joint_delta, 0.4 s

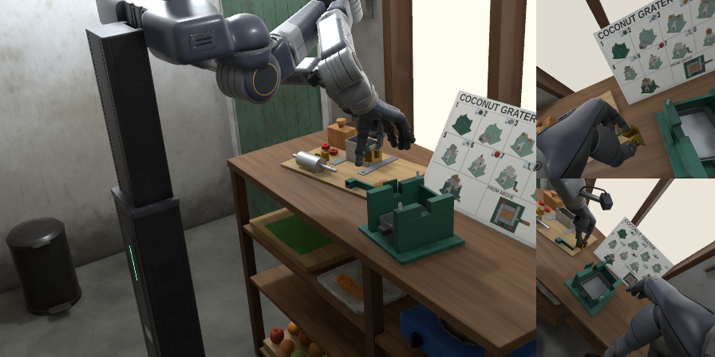R joints -12 106 92 134 -74 -103 -132, 304 -333 308, -1 0 -100, 98 21 0, 96, tips 15 -12 123, 21 106 124, 4 106 125, -13 107 122, -28 104 102. L joints 6 61 -80 90 32 -87 91, 471 -78 190, -12 -22 -97, -97 -16 16, 10, tips 15 -29 124, 15 -63 125, 7 -45 63, -10 -42 56, -22 -41 51. Torso joints 699. Base. Camera -471 -1397 870, 40 82 -42, 87 -47 -10

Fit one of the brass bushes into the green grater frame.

R500500501501500500499500 L382536539364572607372490t502484495i503516494m500500501r500500500l500500500 B500500500
